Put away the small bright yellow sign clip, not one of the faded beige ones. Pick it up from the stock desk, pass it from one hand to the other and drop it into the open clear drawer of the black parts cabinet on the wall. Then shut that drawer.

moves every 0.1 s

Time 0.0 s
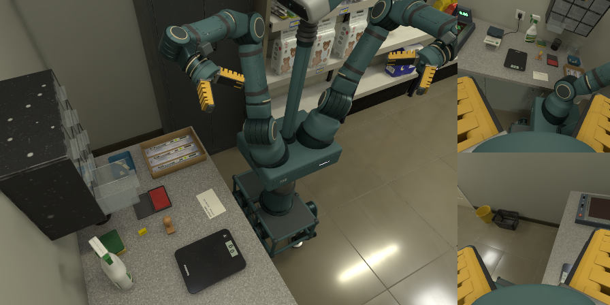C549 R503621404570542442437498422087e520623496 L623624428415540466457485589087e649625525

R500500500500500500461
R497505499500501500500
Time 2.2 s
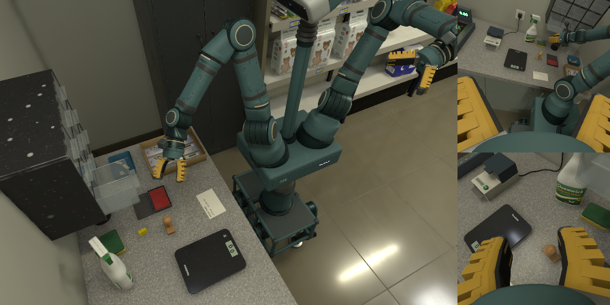C549 R454703402485560422402500519050e512620483 L623624428415540466457484589087e649625525

R478543513503517499500e470507492
R479542512504516499500
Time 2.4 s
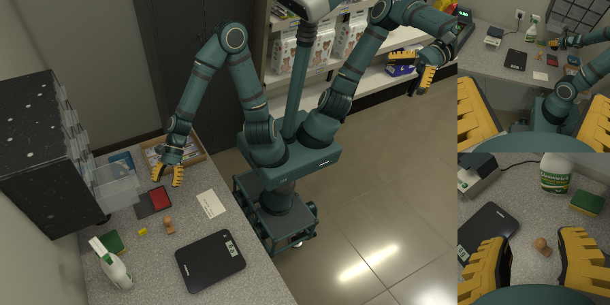C549 R448714406474563426406500534050e505621481 L623624428415540466457485589087e649625525

R479540509503514499500
R479537505503513499500e481501437
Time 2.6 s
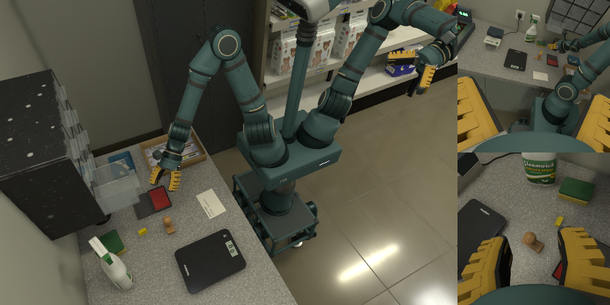C549 R444723408468564431409501542050e500621473 L623624429415540466457485589087e649625525

R481530501502510500500
R484521499501507500500
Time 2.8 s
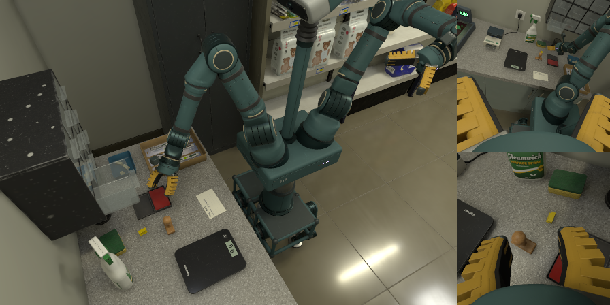C549 R442727408465566433412501547050e497622458 L623624428415540466457484589087e649625525

R487516498501506500500e502512417
R488517496501506500500e501518425
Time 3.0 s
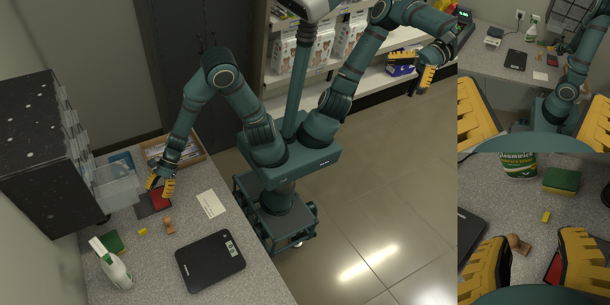C549 R438732408461566436414500552050e497624441 L623624428415540466457485589087e649625525

R488519495501505500500e496522441
R482525491501505500500e489531443
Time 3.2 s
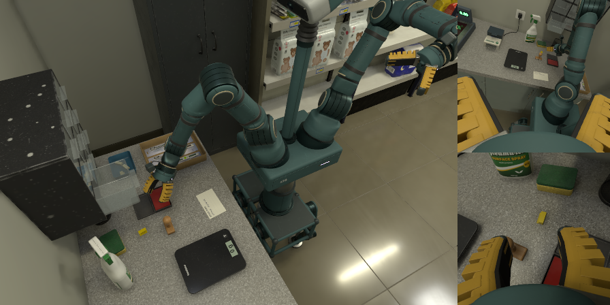C549 R435736406459567438416500555050e497629428 L623624428415540466457484589087e649625525

R476532484500504500500
R476534478
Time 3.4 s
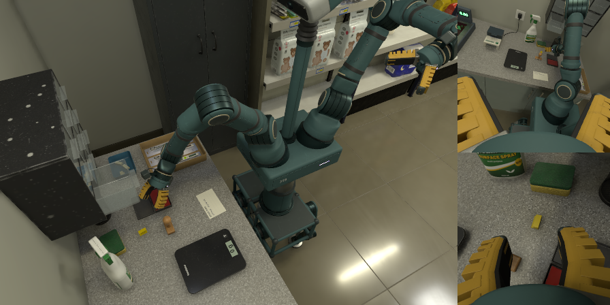C549 R430743403458567439418500557050e493637415 L623624428415540466457485589087e649625525

R478530475500501500500
R482521477
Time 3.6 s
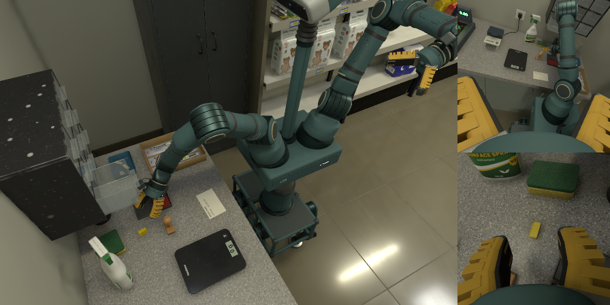C549 R425749397458567439418500557050e490646407 L623624428415540466457484589087e649625525

R486514480
R490510483
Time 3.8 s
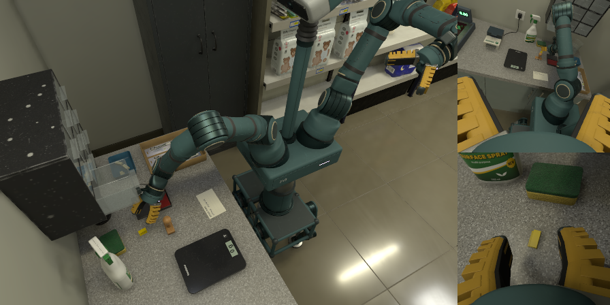C549 R423752394458567439418500557050e489650403 L623624428415540466457485589087e649625525

R492507486
R495503492
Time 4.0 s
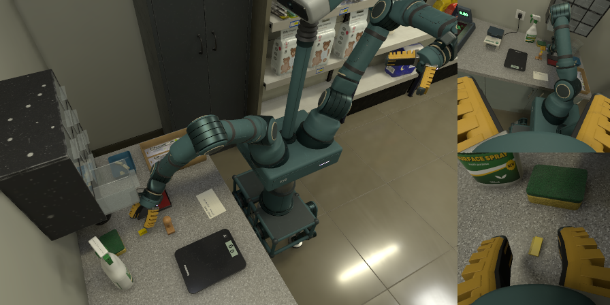C549 R421753391458567439418500557050e488652401 L623624428415540466457484589087e649625525

hold
hold
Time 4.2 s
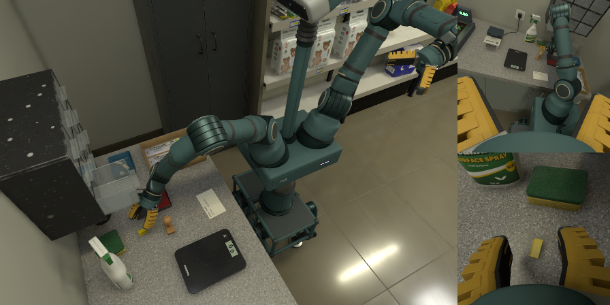C549 R421753391458567439418500557050e488653401 L623624428415540466457485589087e649625525

hold
R498509499
